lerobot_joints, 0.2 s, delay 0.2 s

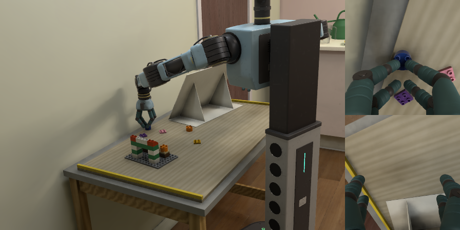R joints 71 83 -84 131 79 -82 -41, 352 -298 928, 0 0 -100, 0 100 0, 112, tips 19 -66 131, 19 66 131, -19 66 131, -19 -66 131. L joints 66 29 -82 54 -105 74 -115, 580 243 807, 0 1 -100, -77 -63 0, 6, tips 18 11 131, 19 -11 131, -19 -10 131, -19 10 131. Torso joints 729. Base. Camera -973 1199 1465, 77 -55 -32, -60 -80 -7
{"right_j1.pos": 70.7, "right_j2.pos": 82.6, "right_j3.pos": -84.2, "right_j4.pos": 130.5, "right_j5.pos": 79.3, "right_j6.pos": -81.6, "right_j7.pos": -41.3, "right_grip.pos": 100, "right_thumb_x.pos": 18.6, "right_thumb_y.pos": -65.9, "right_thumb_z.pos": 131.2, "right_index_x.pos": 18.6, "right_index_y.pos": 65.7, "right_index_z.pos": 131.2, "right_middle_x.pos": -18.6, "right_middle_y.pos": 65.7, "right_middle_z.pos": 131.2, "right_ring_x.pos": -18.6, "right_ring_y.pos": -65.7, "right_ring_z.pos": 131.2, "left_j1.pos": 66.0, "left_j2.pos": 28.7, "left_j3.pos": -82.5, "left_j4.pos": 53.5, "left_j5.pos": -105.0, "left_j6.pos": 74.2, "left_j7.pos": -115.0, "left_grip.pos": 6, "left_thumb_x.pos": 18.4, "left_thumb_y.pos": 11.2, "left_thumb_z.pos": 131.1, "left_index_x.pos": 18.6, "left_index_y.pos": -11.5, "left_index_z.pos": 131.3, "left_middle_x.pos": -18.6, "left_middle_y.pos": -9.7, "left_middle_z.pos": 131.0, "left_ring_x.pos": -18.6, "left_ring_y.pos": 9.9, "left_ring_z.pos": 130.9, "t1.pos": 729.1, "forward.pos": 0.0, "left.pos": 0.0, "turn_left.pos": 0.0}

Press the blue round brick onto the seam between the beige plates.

{"right_j1.pos": 70.7, "right_j2.pos": 82.5, "right_j3.pos": -84.2, "right_j4.pos": 130.4, "right_j5.pos": 79.3, "right_j6.pos": -81.6, "right_j7.pos": -41.3, "right_grip.pos": 100, "right_thumb_x.pos": 18.6, "right_thumb_y.pos": -65.8, "right_thumb_z.pos": 131.2, "right_index_x.pos": 18.6, "right_index_y.pos": 65.7, "right_index_z.pos": 131.2, "right_middle_x.pos": -18.6, "right_middle_y.pos": 65.7, "right_middle_z.pos": 131.2, "right_ring_x.pos": -18.6, "right_ring_y.pos": -65.7, "right_ring_z.pos": 131.2, "left_j1.pos": 66.7, "left_j2.pos": 29.2, "left_j3.pos": -82.4, "left_j4.pos": 54.6, "left_j5.pos": -104.8, "left_j6.pos": 75.1, "left_j7.pos": -114.6, "left_grip.pos": 0, "left_thumb_x.pos": 18.4, "left_thumb_y.pos": 7.6, "left_thumb_z.pos": 130.9, "left_index_x.pos": 18.6, "left_index_y.pos": -4.7, "left_index_z.pos": 130.0, "left_middle_x.pos": -18.6, "left_middle_y.pos": -3.3, "left_middle_z.pos": 130.2, "left_ring_x.pos": -18.6, "left_ring_y.pos": 4.0, "left_ring_z.pos": 131.0, "t1.pos": 728.9, "forward.pos": 0.1, "left.pos": 0.0, "turn_left.pos": 0.0}
